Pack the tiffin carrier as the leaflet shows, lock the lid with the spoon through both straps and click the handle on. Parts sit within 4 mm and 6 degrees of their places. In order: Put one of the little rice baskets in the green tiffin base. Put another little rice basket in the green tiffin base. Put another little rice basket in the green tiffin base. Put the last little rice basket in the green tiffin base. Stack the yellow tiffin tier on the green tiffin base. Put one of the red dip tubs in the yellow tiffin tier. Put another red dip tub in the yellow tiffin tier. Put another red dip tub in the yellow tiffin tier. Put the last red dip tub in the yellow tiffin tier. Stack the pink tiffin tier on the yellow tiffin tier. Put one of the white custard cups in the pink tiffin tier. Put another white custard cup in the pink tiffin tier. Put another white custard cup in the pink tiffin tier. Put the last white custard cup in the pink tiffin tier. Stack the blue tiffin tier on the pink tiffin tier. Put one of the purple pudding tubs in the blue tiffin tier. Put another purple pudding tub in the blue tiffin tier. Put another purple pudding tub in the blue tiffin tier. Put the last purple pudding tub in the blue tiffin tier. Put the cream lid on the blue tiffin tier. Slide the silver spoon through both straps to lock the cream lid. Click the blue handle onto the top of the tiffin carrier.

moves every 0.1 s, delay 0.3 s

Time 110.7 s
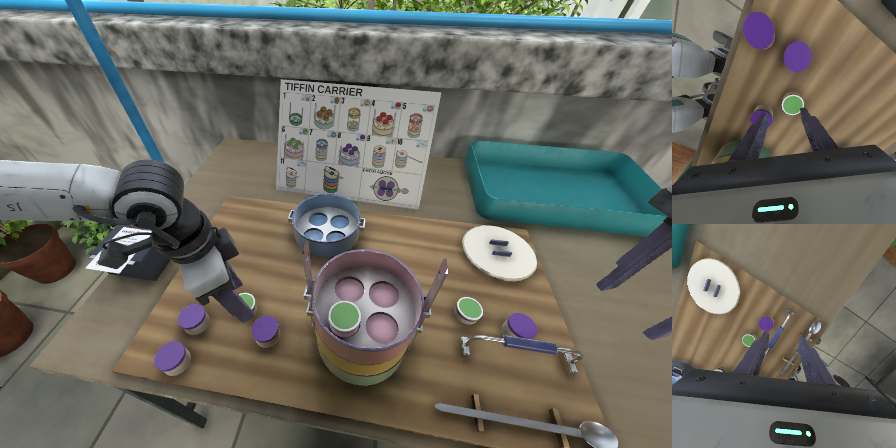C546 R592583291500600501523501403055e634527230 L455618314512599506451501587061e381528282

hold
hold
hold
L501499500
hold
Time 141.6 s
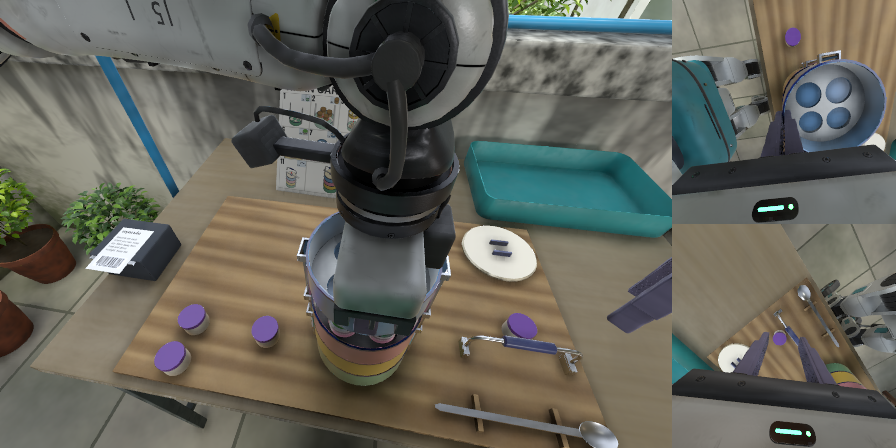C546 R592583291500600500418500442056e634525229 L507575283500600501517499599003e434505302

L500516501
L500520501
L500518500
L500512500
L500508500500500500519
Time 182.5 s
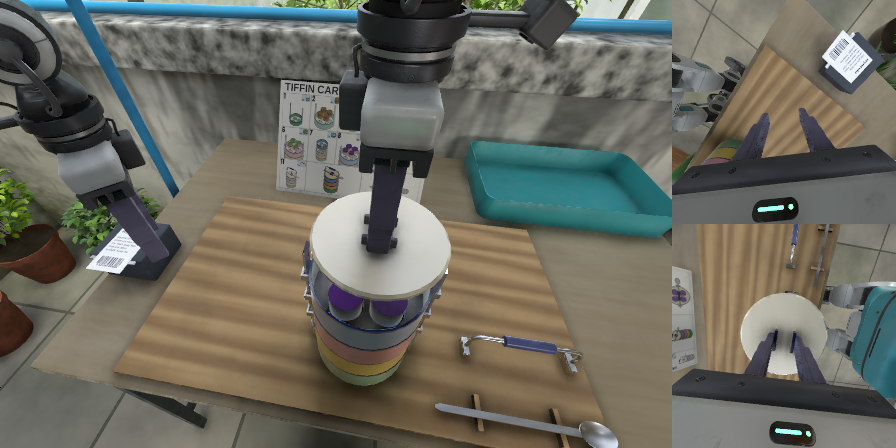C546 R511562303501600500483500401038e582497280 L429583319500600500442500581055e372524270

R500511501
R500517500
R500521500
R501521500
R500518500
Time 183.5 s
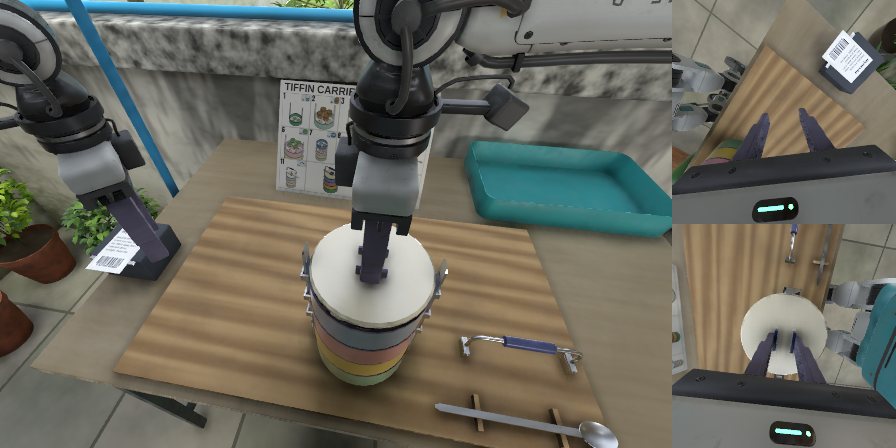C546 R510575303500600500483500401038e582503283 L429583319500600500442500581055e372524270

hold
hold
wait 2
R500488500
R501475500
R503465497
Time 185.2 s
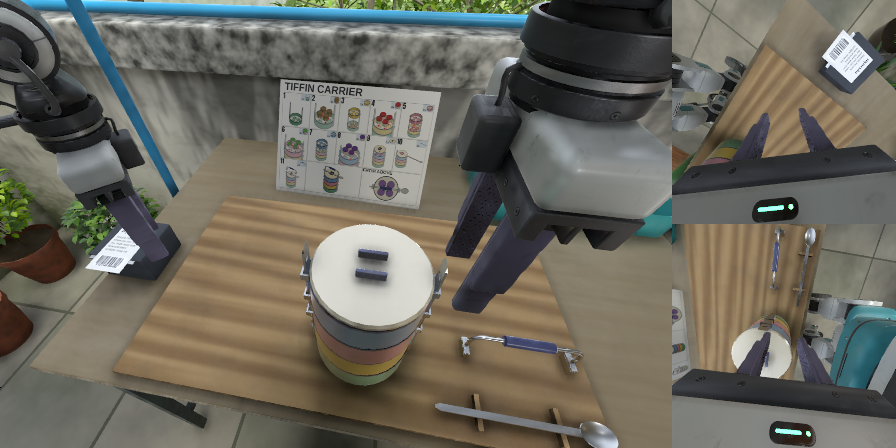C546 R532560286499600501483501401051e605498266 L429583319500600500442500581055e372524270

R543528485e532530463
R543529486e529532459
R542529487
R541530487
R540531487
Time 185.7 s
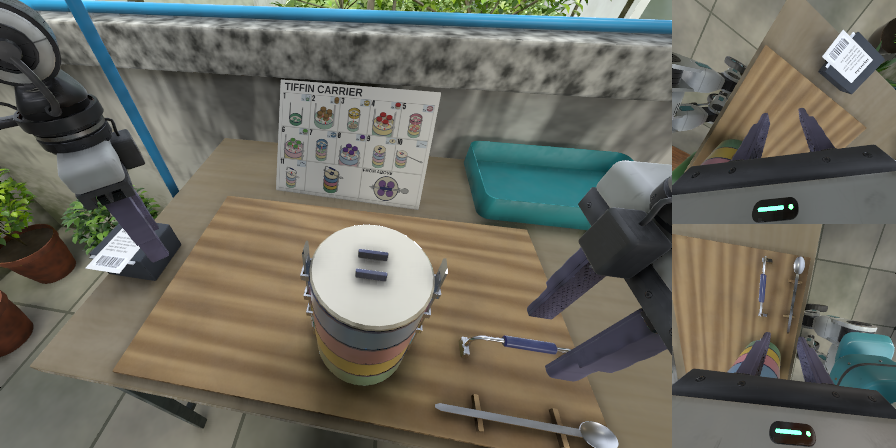C546 R556575276499600500483500401051e625513247 L429583319500600500442500581055e372524270

R539533488
R537536489
R534538490
R531541491
R526544493
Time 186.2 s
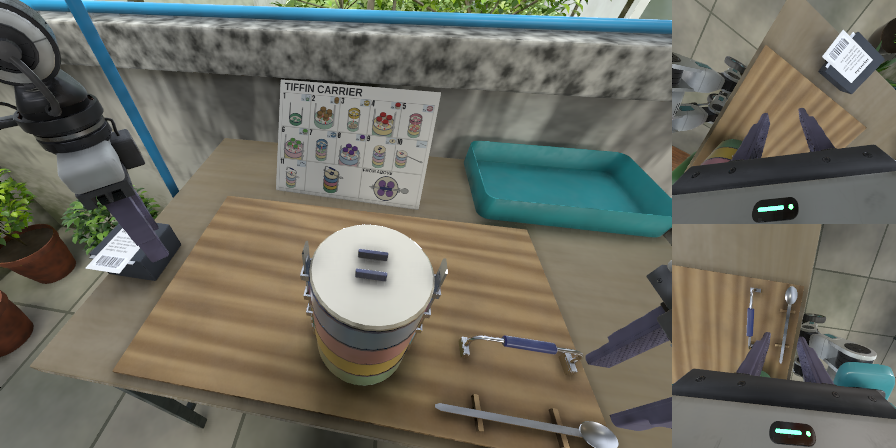C546 R578592269499600500483500401051e635531220 L429583319500600500442500581055e372524270

R521545494
R513538497e498503491
R506528499e500502499
R502514500e500501501
R500504500
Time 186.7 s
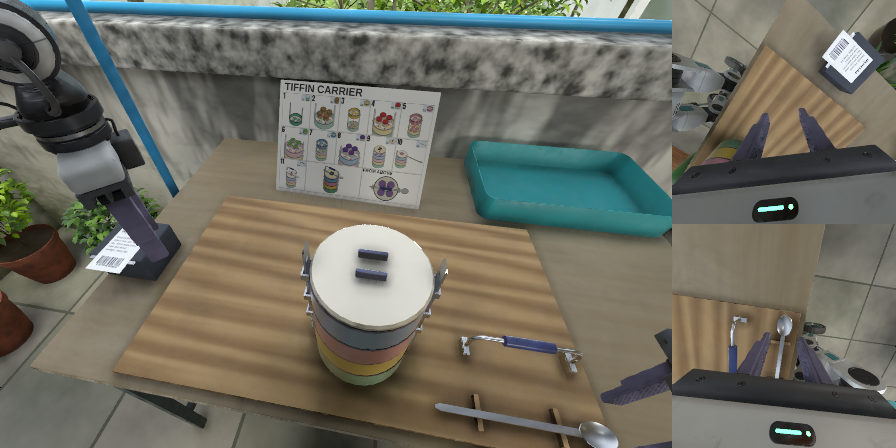C546 R593613265499600500483499401051e634539202 L429583319500600500442500581055e372524270

R500500500
hold
R500501500
R500509501
R501517501
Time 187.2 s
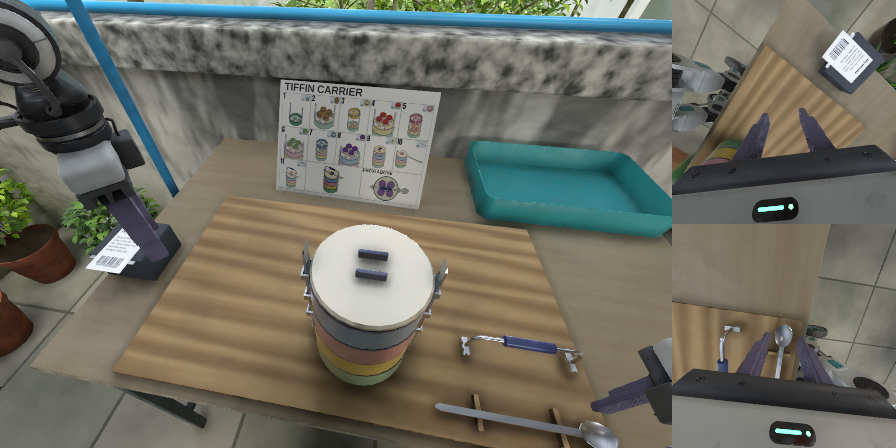C546 R595623264500600500483500401051e634539202 L429583319500600500442500581055e372524270

R501520500
R500518500
R500511500
hold
hold
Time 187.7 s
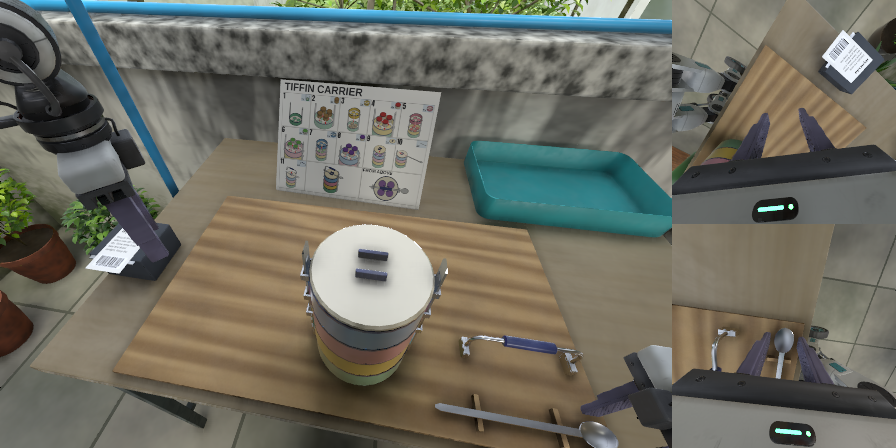C546 R596630264500600500483500401051e634539204 L429583319500600500442500581055e372524270

R500499500500500500460
R500500500500500500460
R500500500500500500460
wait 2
R500500500500500500465
hold
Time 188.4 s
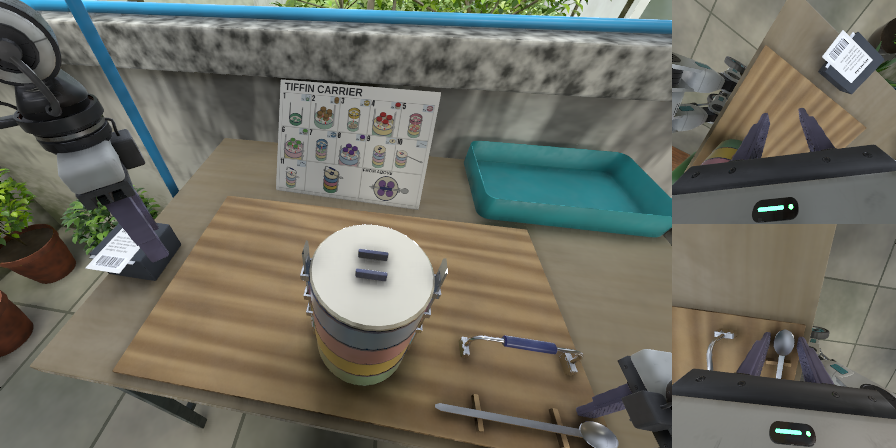C546 R596632264500600500483500401051e635539206 L429583319500600500442500581055e372524270

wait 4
R500490500
R500479501
R501469505
R502462510
R503458515
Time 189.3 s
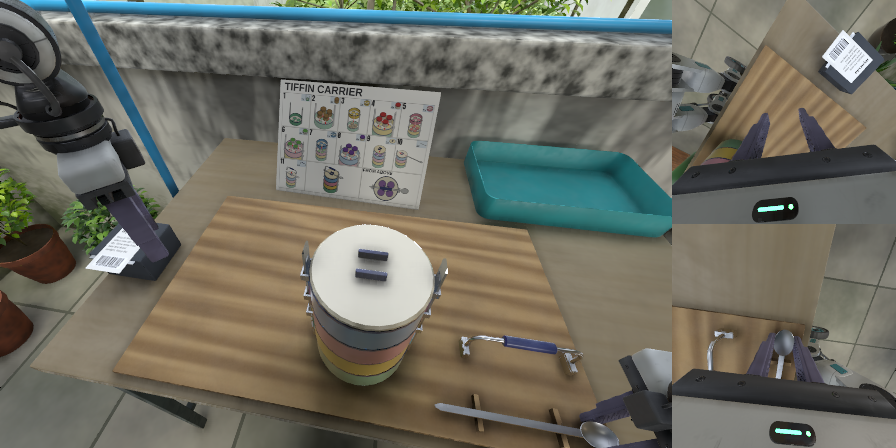C546 R596630264500600500483500401034e634539205 L429583319500600500442500581055e372524270

R503456520
R504455522
R504456523
R504456523
R505456523
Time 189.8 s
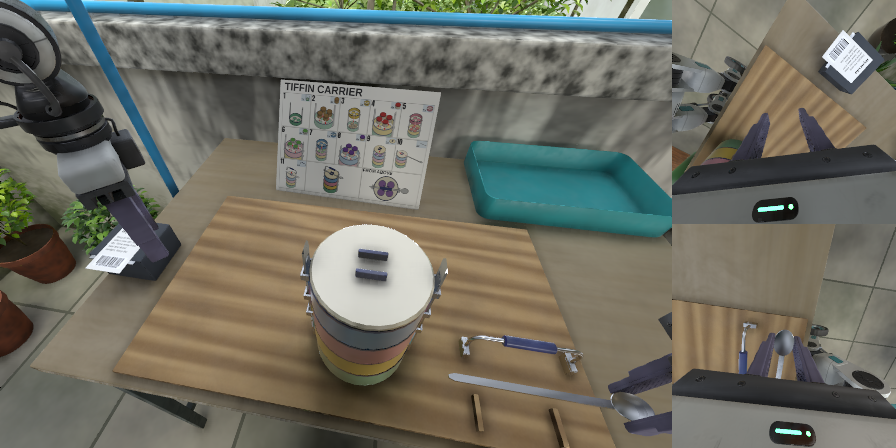C546 R597610271500600500483500401034e635538206 L429583319500600500442500581055e372524270

R505458523
R503462521
R499474515e498487517
R496486509
R492494505
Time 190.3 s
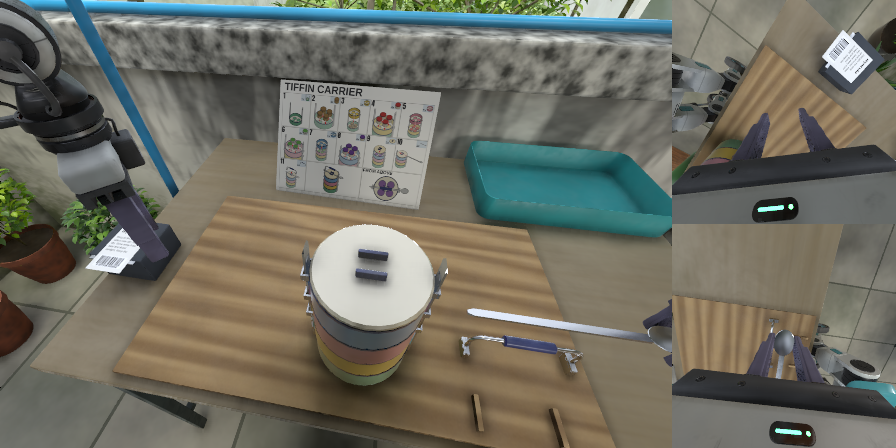C546 R599585283500600500483500401034e635532219 L429583319500600500442500581055e372524270

R488499503
R487500502
R489500502
R494500501
R498500500500500501500
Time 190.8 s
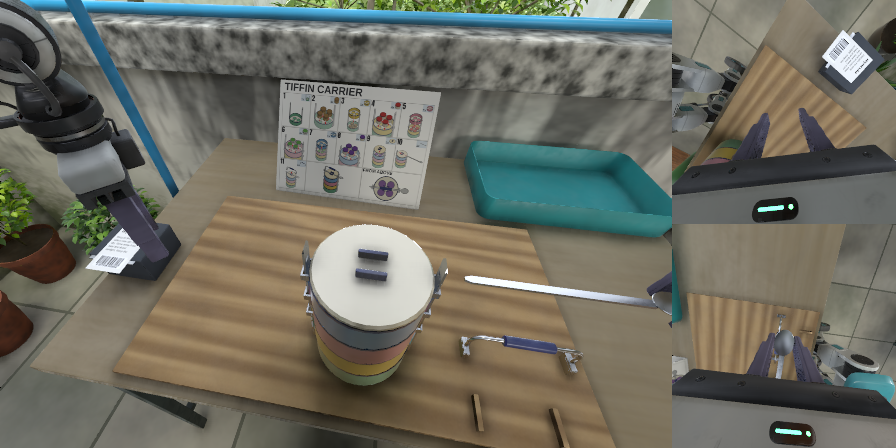C546 R596578288500600500483500401034e634528226 L429583319500600500442500581055e372524270

hold
hold
R497500501
R494501502
R492500502
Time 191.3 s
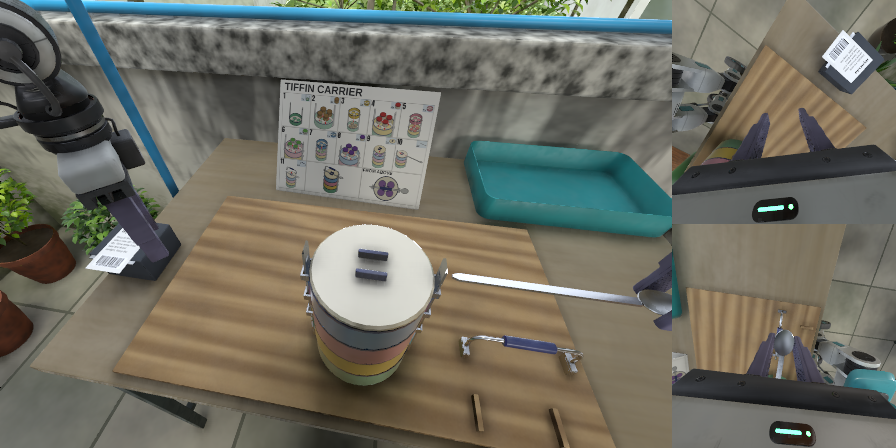C546 R593577288499600500483500401034e634527228 L429583319500600500442500581055e372524270

R492500501
R493500501
R492500501
R492500501
R493500501
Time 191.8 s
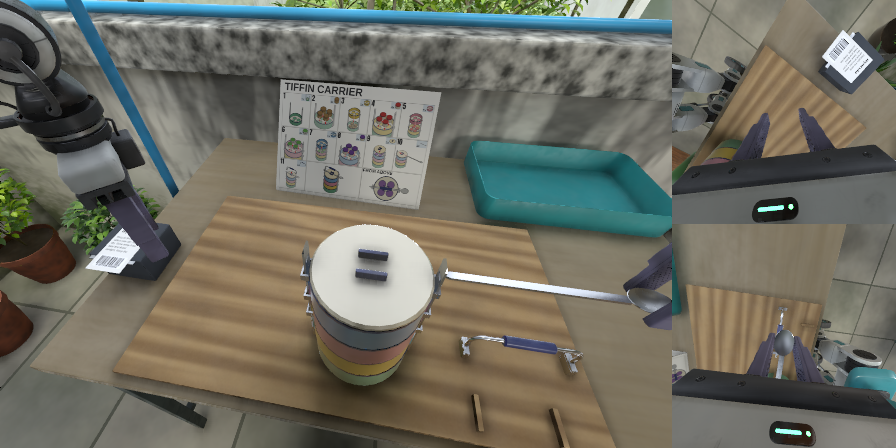C546 R590578289500600500483500401034e634526230 L429583319500600500442500581055e372524270

R496500501
hold
hold
R488499502
R475499504
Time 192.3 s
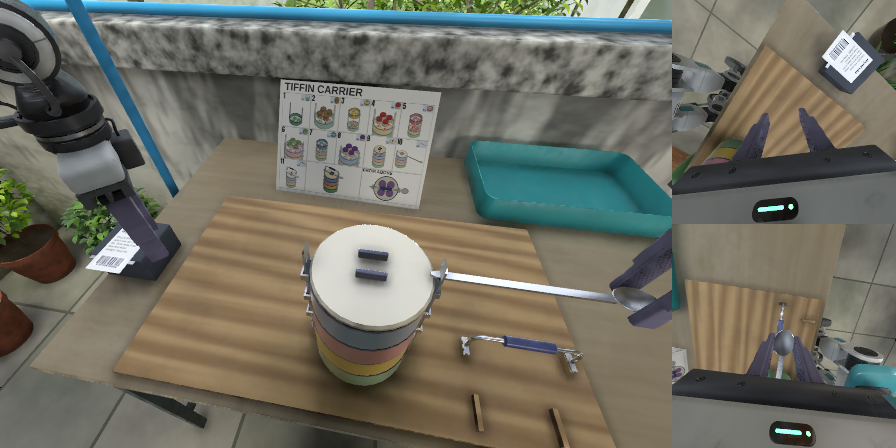C546 R587578290500600500483500401034e633525232 L429583319500600500442500581055e372524270

R467500506e490485525
R463500507e488485528
R462499507e486487530
R462500506
R461500506
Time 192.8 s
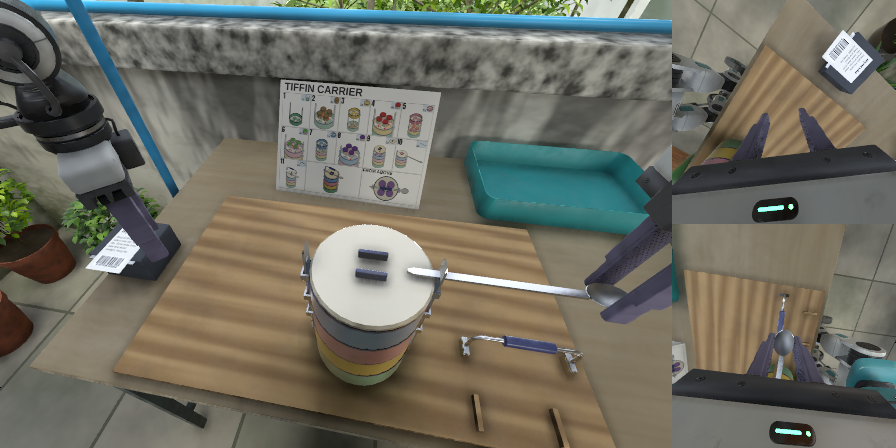C546 R578578291500600500483500401034e631522240 L429583319500600500442500581055e372524270

R462500506
R467499506
R474499505501499500500
R485500503
hold
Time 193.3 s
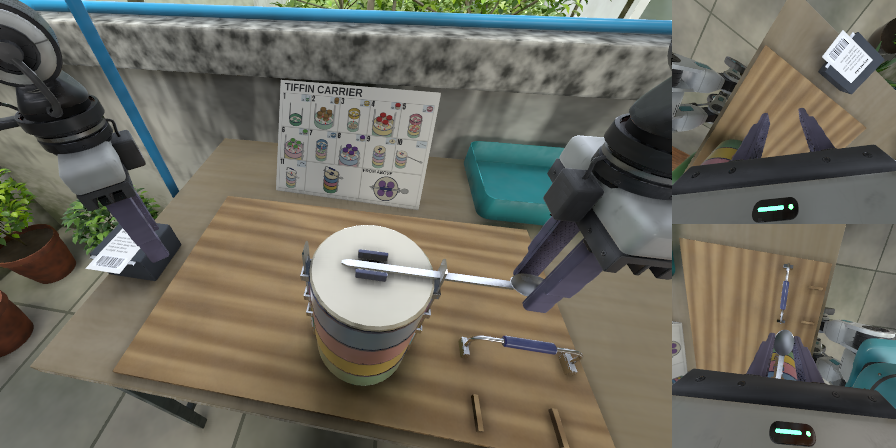C546 R557578295500600499483500401034e621515257 L429583319500600500442500581055e372524270

hold
hold
R497500500
R494500500500501500500
R493500500e495495503
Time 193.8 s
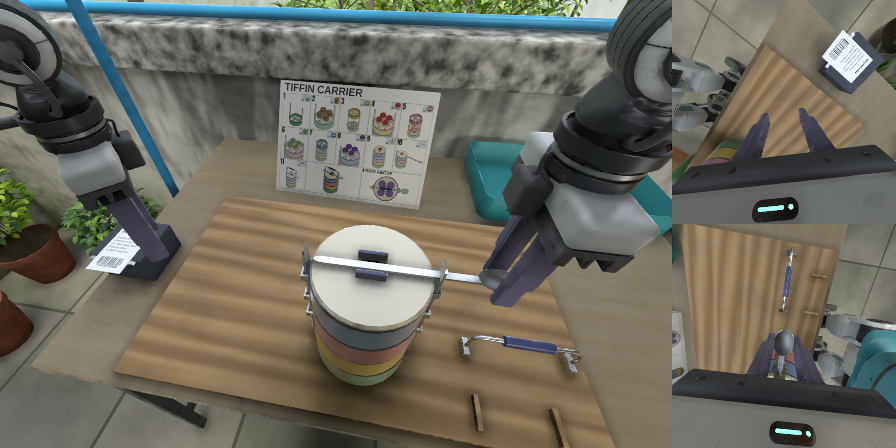C546 R549578296500600500484500401034e616514263 L429583319500600500442500581055e372524270

R494500501
R494500501
R493499501
R493499501500500501500
R494500501
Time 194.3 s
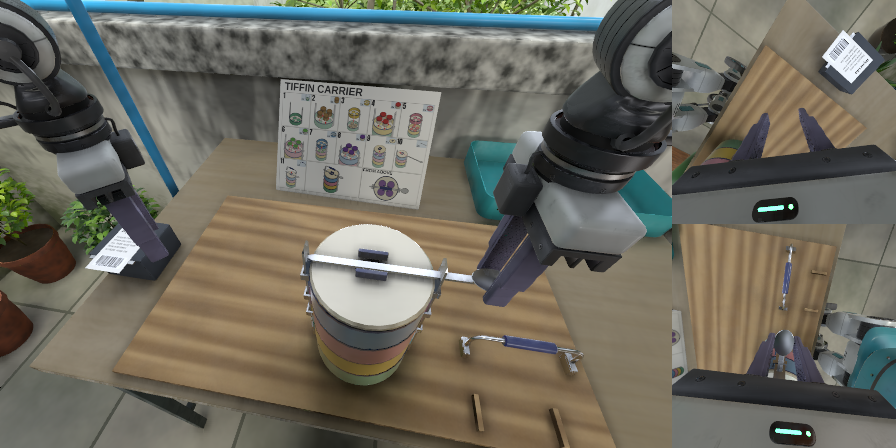C546 R547577296500600500483500402034e615512264 L429583319500600500442500581055e372524270

R496500501
hold
hold
hold
R495501501
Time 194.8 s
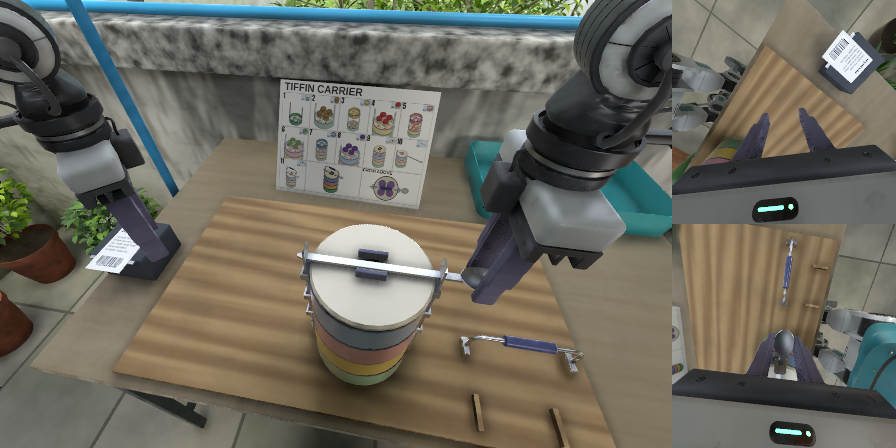C546 R544577297500600500483500402034e612511266 L429583319500600500442500581055e372524270

R490501502499499499517
hold
R497500500500500500500
hold
hold
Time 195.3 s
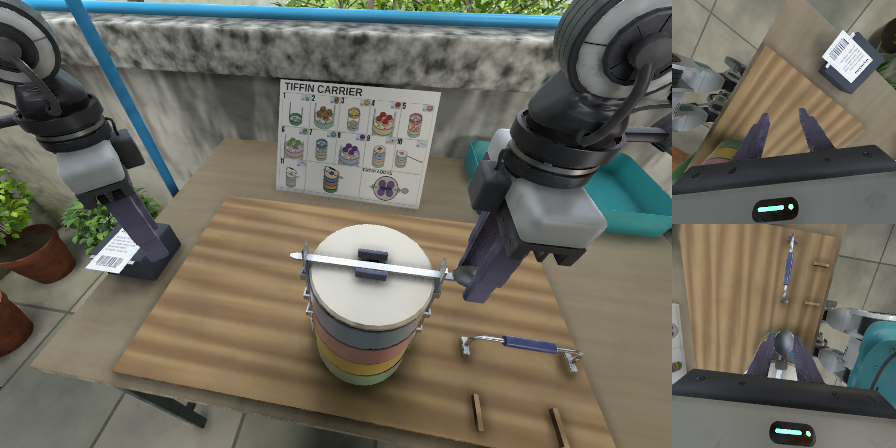C546 R541577297500600499484499401034e610511268 L429583319500600500442500581055e372524270

hold
hold
hold
R501489500
R501478500
R506475500
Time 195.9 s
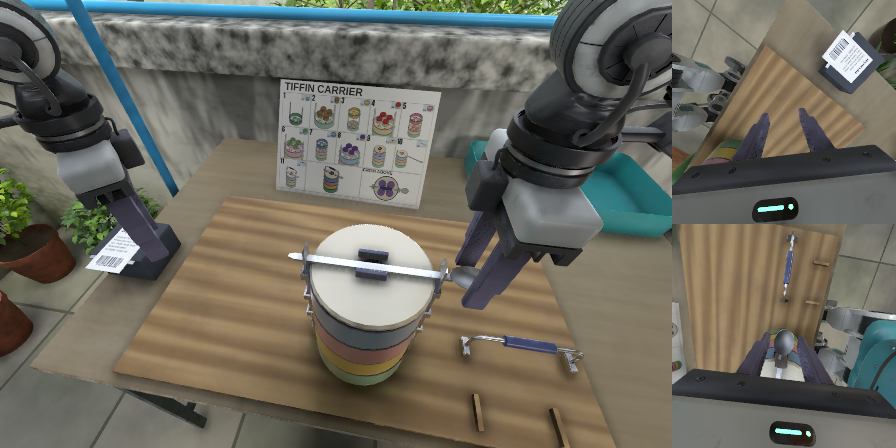C546 R541577297500600500483500401051e610511269 L429583319500600500442500581055e372524270

R513480499500500501497
R523496498500500502500
R531514497500500503500e527514475
R535527496501500504494
R535533496501500504489
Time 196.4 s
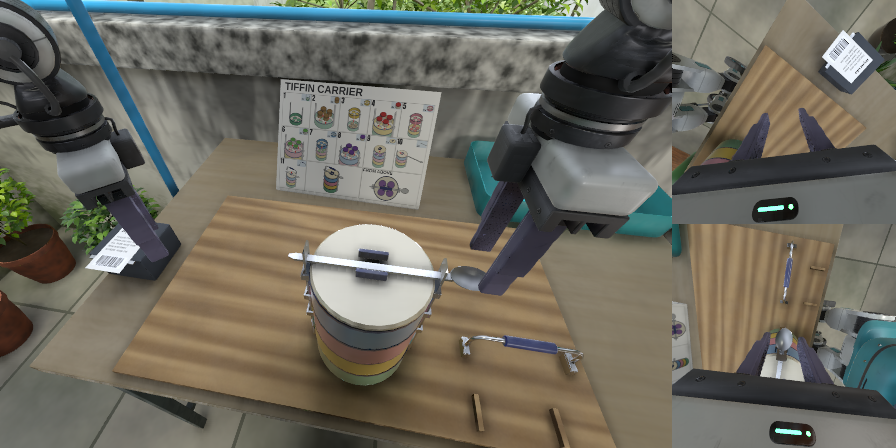C546 R544568297499600500483500401051e612508265 L429583319500600500442500581055e372524270

R534537496500500504500
R532538496500500504500
R530539496501500504500
R528540497501500504500
R525543497501500504500
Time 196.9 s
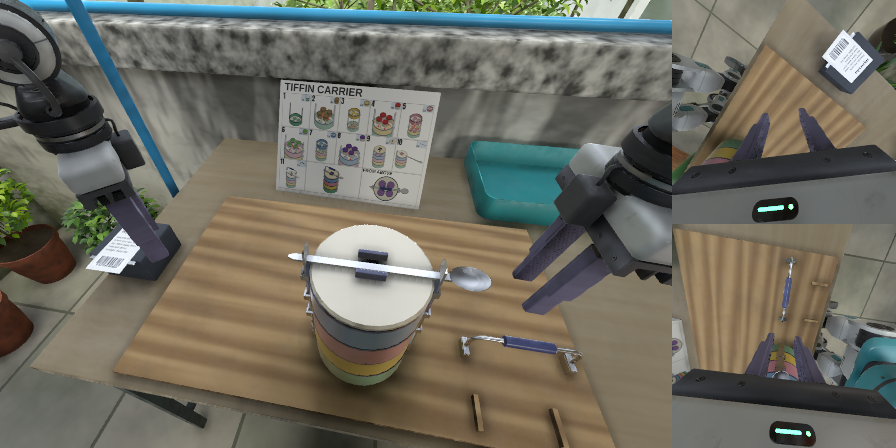C546 R560580296493600501483500401037e627521249 L429583319500600500442500581055e372524270

R520543498501501504500
R513536498
R507526499
R502514500
hold
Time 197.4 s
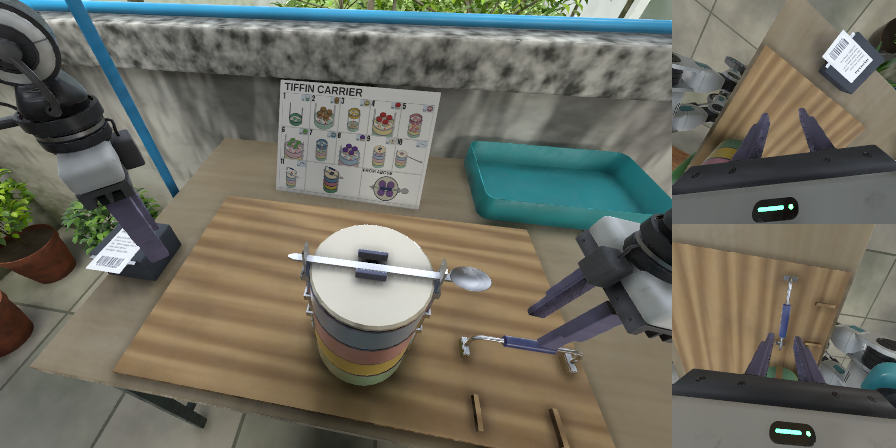C546 R575603294484599502483499401037e634533233 L429583319500600500442500581055e372524270

R500500500
hold
R500501500
R500509501
R500517501e499500504
R500520500
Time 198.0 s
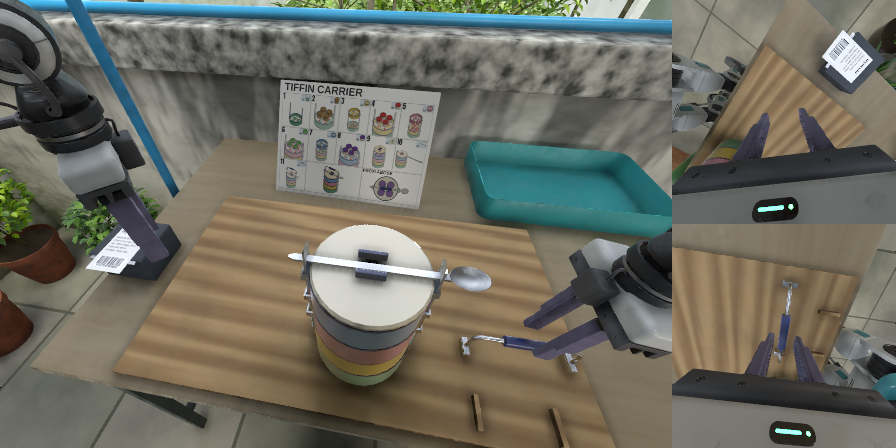C546 R578613293483599503483500402037e634535232 L429583319500600500442500581055e372524270

R500518500
R500511499
hold
R500500500
R500500500500499500464
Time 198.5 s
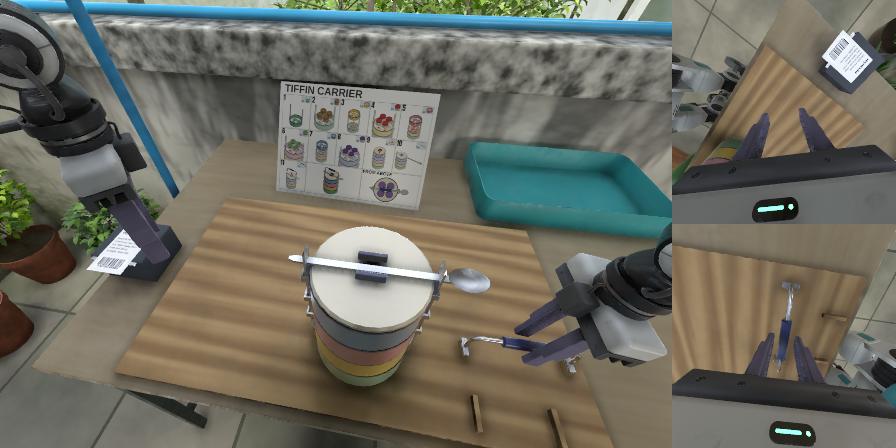C546 R578621293483599502483499402037e634537234 L429584319500600500442500581055e372524270

hold
R500500500500500500500
hold
hold
hold
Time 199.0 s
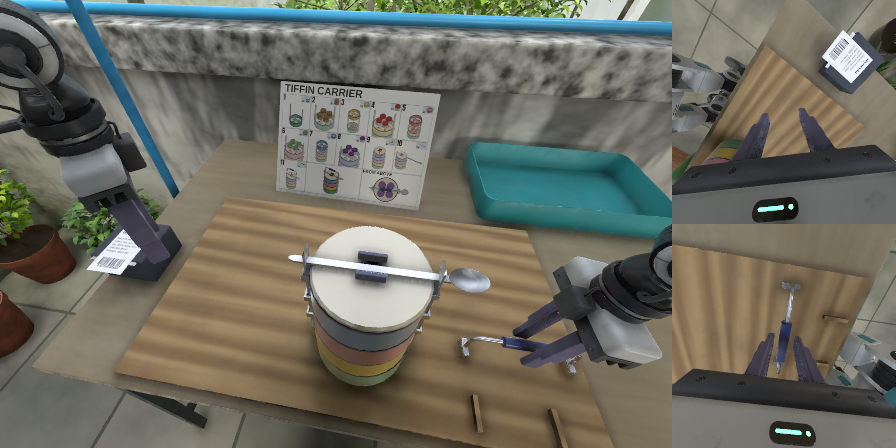C546 R578622293483599502483500401037e634537234 L429584319500600500442500581055e372524270

hold
hold
R500489500
R499478501
R494468507
R489463513
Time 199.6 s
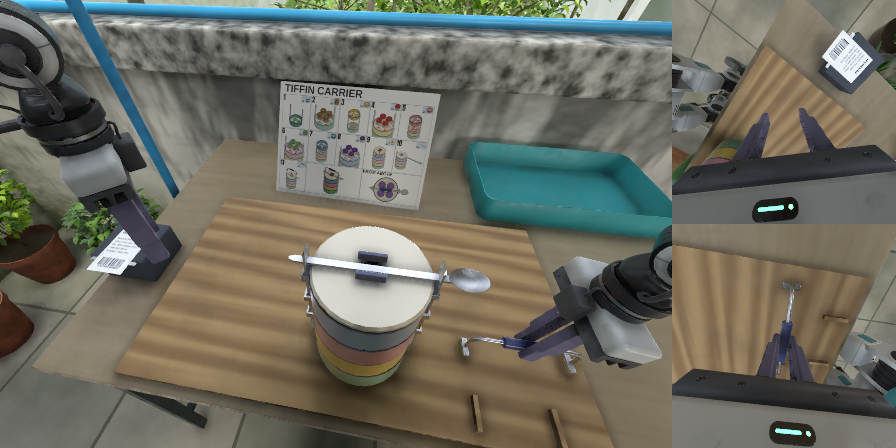C546 R578622293483599503483500401017e633537234 L429584319500600500442500581055e372524270

R484461520e493485523
R480461524
R478461526
R477462527
R477463527
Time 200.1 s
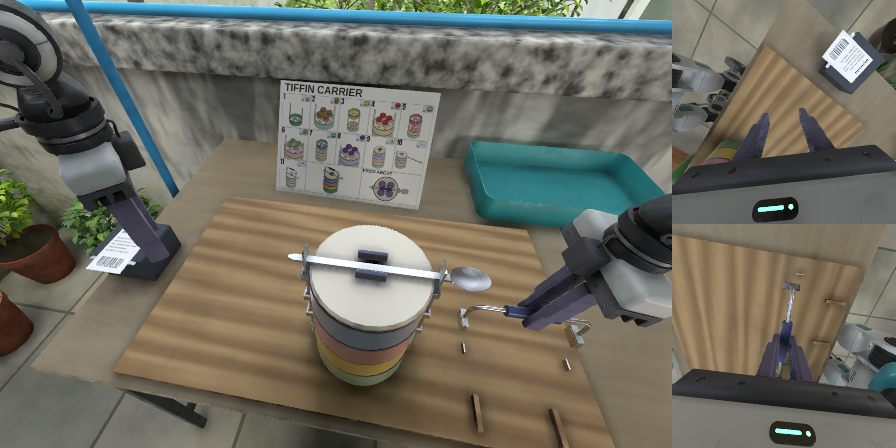C546 R572602300483599503483500401017e632531239 L429583319500600500442500581055e372524270

R477464527
R476464528
R476464528e475479528
R475464526
R474464524
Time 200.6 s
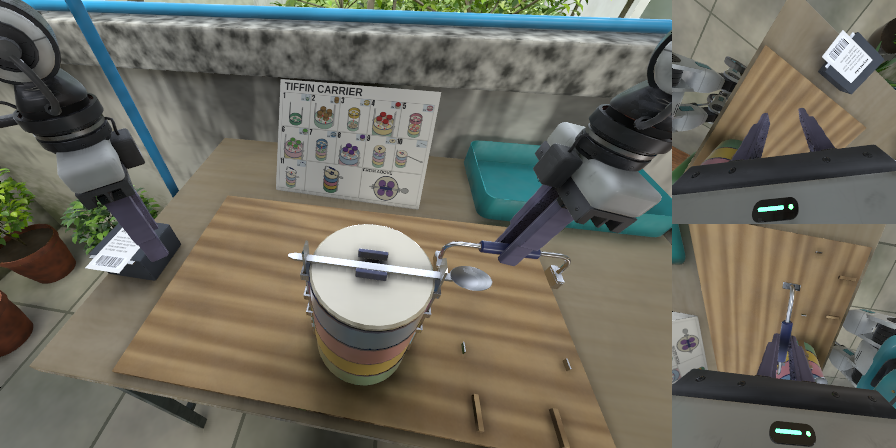C546 R560581315483599502483499401017e623522257 L429583319500600500442500581055e372524270

R471464522
R468464518
R465466510
R463468502
R462475488
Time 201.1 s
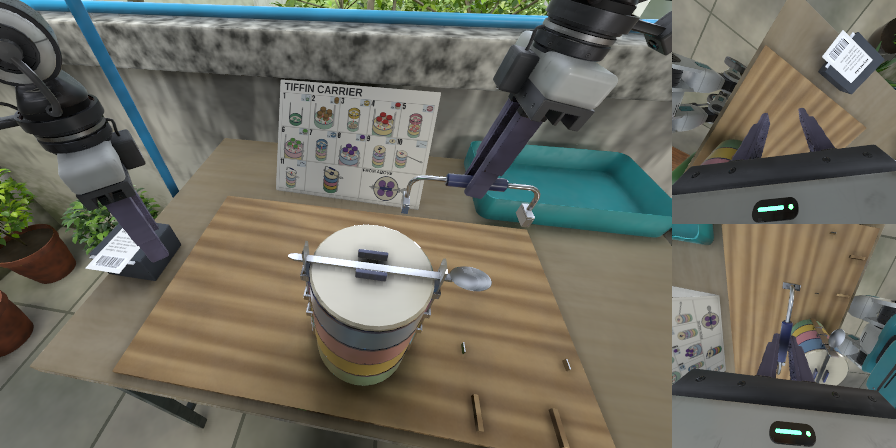C546 R545561328483599502483499401017e607511271 L429583319500600500442500581055e372524270

R462483476e485483500
R465492466
R469499461
R471504460
R473508461
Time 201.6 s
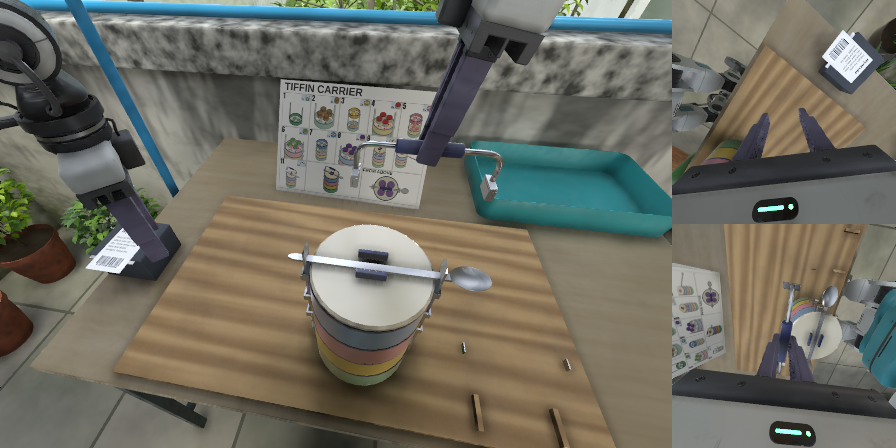C546 R524548323484599503483500401017e593502277 L429583319500600500442500581055e372524270

R479513471
R487515482
R495510492
hold
hold
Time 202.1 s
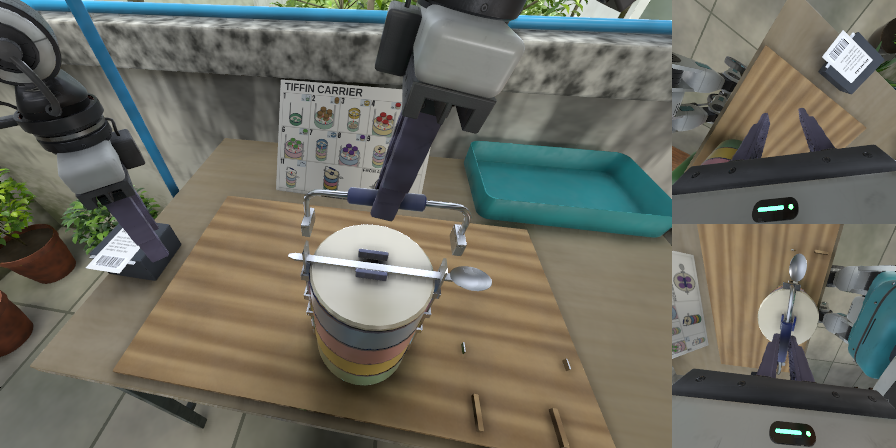C546 R511552304484599503483500401017e591498276 L429583319500600500442500581055e372524271

hold
R499504501
R499508501499500500500
R499509500
R499508500
R500507500
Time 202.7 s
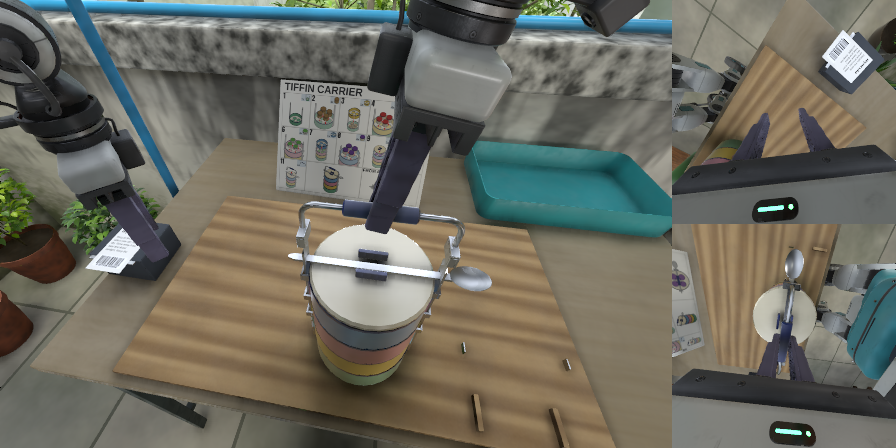C546 R510554303483599502483500401017e591499277 L429583319500600500442500581055e372524270

R500506500e501499499
hold
hold
hold
R500503501
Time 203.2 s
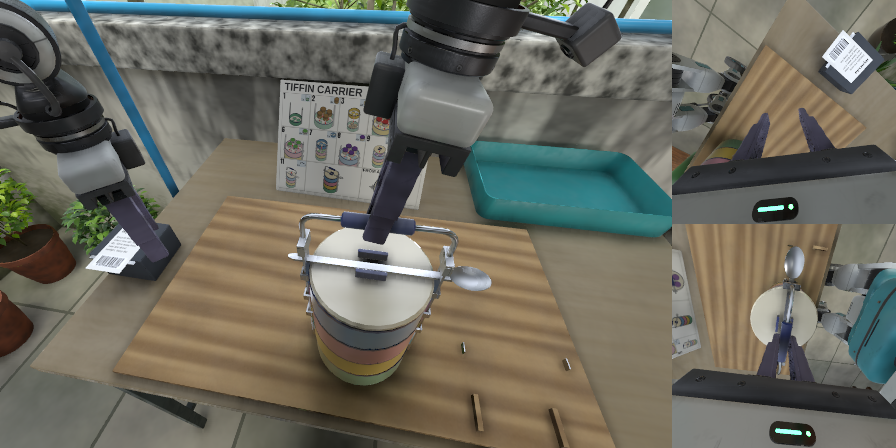C546 R509559303483599501483498401017e591501277 L429583319500600500442500581055e372524271

R500507500
R500509500
R500510501
R500513501
R500516501
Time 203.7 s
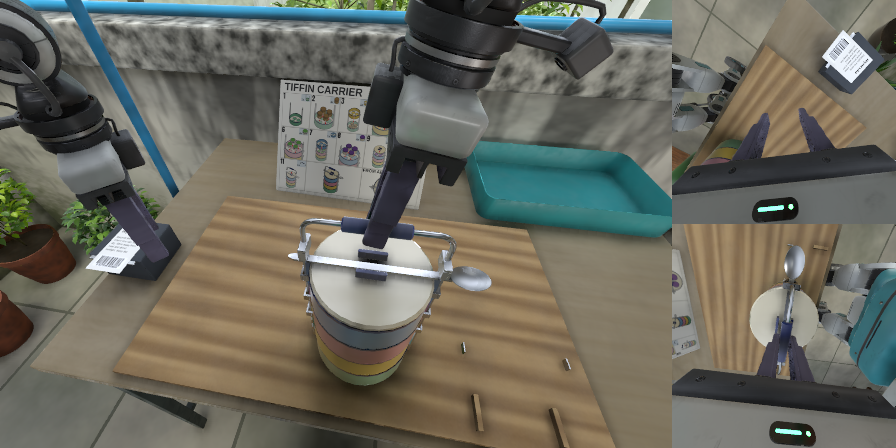C546 R510560303483599501483498401017e592501277 L429583319500600500442500581055e372524271

hold
hold
R500511501
R500506501
R499502501
R499498501
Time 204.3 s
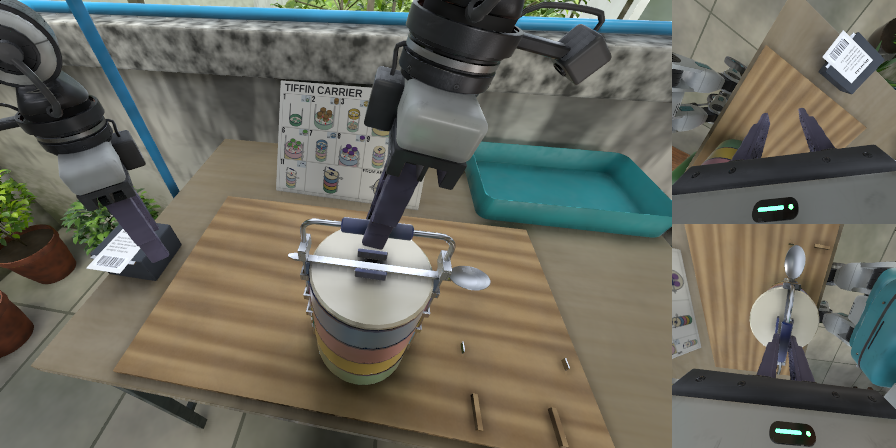C546 R509561303482598502483499401017e592502278 L429583319500600500442500581055e372524271

R499497501
hold
hold
R500497500500500500519
hold
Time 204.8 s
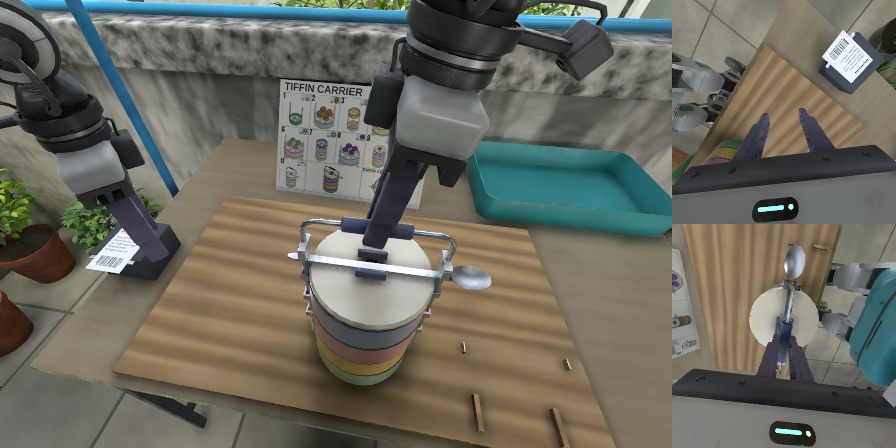C546 R509560303483598502483499401017e592501277 L429583319500600500442500581055e372524270

hold
R500499500
hold
hold
hold
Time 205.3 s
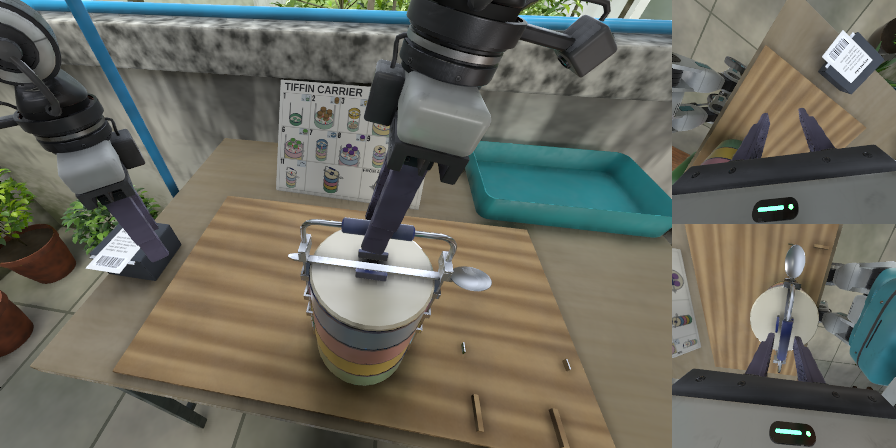C546 R509560303483598502483499401036e592501277 L429583319500600500442500581055e372524270

hold
R500489500
R501479500
R504477499
R511481498
R525490497500500499500
R538499495500500498515
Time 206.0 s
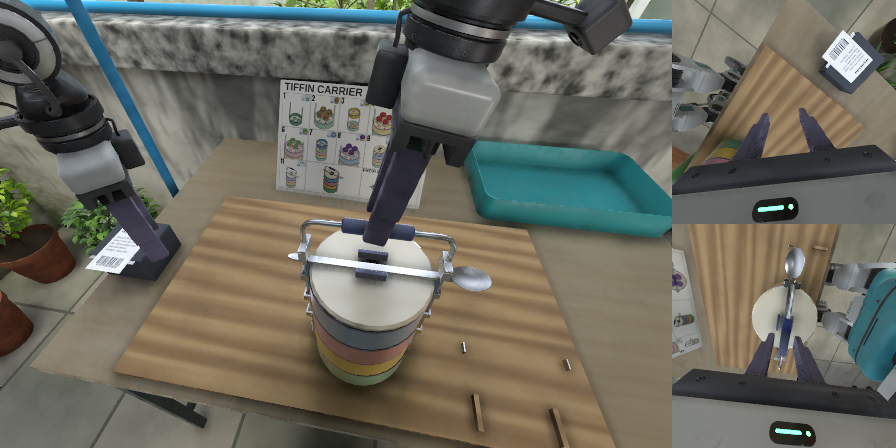C546 R510556303483598502483499401036e591499277 L429583319500600500442500581055e372524270

R546504494500500497500e532507480
R549507493499500497529e533509478
R550509493499500496500e532511477
R550510493499500496540
R549510493499500496527
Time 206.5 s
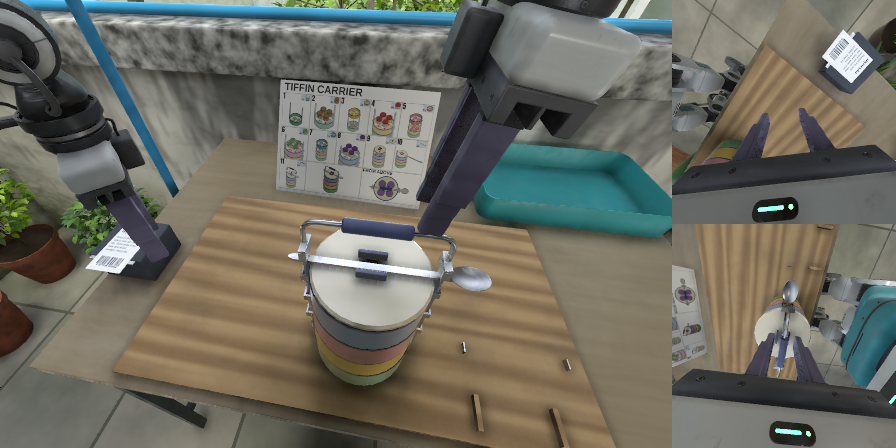C546 R525551301485599502483500401036e602500269 L429583319500600500442500581055e372524270

R550510493499500495500
R550511493499500495500
R549511493499500496500
R549512493499500496500e519514472
R549512494500500495500e517513471
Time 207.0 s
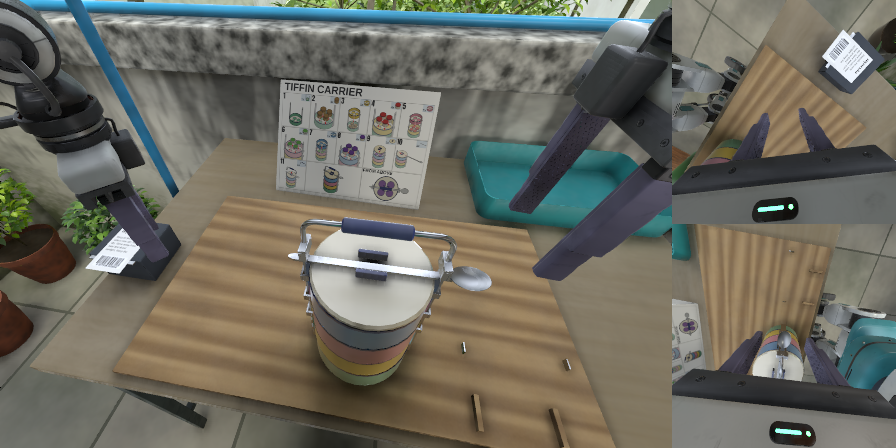C546 R553556297491600501483499401080e619508256 L429583319500600500442500581055e372524270

R549511494500500496500
R547511494499500497500
R537509495
R526506496
R513503498
